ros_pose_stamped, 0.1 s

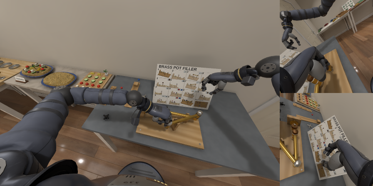R 539 -299 243, 0 0 -100, 70 71 0, 22, tips 15 29 124, 23 66 126, 7 65 125, -10 40 66, -22 39 60. L 352 -82 145, -9 -33 -94, -2 94 -33, 0, tips 21 -44 80, 17 -48 124, 6 -44 74, -10 -40 66, -22 -39 60. Base. Camera 127 14 611, 67 11 -73, 16 -99 0
right_pose: {position: {x: 0.5391, y: -0.2995, z: 0.2435}, orientation: {x: 0.381, y: 0.925, z: 0.000, w: 0.000}}
right_gripper: {position: 0.0219}
right_thumb: {thumb_x: 0.0150, thumb_y: 0.0285, thumb_z: 0.1242}
right_index: {index_x: 0.0234, index_y: 0.0655, index_z: 0.1256}
right_middle: {middle_x: 0.0066, middle_y: 0.0653, middle_z: 0.1252}
right_ring: {ring_x: -0.0097, ring_y: 0.0400, ring_z: 0.0658}
right_little: {little_x: -0.0217, little_y: 0.0391, little_z: 0.0596}
left_pose: {position: {x: 0.3525, y: -0.0816, z: 0.1449}, orientation: {x: 0.001, y: -0.985, z: 0.168, w: 0.045}}
left_gripper: {position: 0.0000}
left_thumb: {thumb_x: 0.0211, thumb_y: -0.0439, thumb_z: 0.0802}
left_index: {index_x: 0.0172, index_y: -0.0477, index_z: 0.1245}
left_middle: {middle_x: 0.0060, middle_y: -0.0436, middle_z: 0.0740}
left_ring: {ring_x: -0.0101, ring_y: -0.0403, ring_z: 0.0662}
left_little: {little_x: -0.0222, little_y: -0.0389, little_z: 0.0597}
base: {forward: 0.0000, left: 0.0000, turn_left: 0.000}

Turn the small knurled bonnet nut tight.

right_pose: {position: {x: 0.5400, y: -0.3005, z: 0.2425}, orientation: {x: 0.381, y: 0.925, z: 0.000, w: 0.000}}
right_thumb: {thumb_x: 0.0149, thumb_y: 0.0281, thumb_z: 0.1242}
right_index: {index_x: 0.0234, index_y: 0.0658, index_z: 0.1256}
right_middle: {middle_x: 0.0068, middle_y: 0.0657, middle_z: 0.1255}
right_ring: {ring_x: -0.0097, ring_y: 0.0399, ring_z: 0.0658}
right_little: {little_x: -0.0215, little_y: 0.0392, little_z: 0.0596}
left_pose: {position: {x: 0.3698, y: -0.0819, z: 0.1438}, orientation: {x: 0.001, y: -0.985, z: 0.168, w: 0.047}}
left_thumb: {thumb_x: 0.0211, thumb_y: -0.0440, thumb_z: 0.0800}
left_index: {index_x: 0.0172, index_y: -0.0467, index_z: 0.1245}
left_middle: {middle_x: 0.0060, middle_y: -0.0435, middle_z: 0.0741}
left_ring: {ring_x: -0.0103, ring_y: -0.0406, ring_z: 0.0662}
left_little: {little_x: -0.0223, little_y: -0.0393, little_z: 0.0595}
